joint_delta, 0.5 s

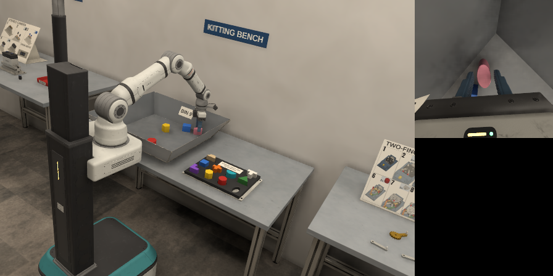R joints 0 61 72 0 48 39, 723 -4 46, -1 0 -100, -64 -77 0, 41. Torso joints 485. Base. Camera -869 -1147 945, 75 50 -44, 60 -79 13

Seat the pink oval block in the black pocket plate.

R499509499500490501460 B500500500
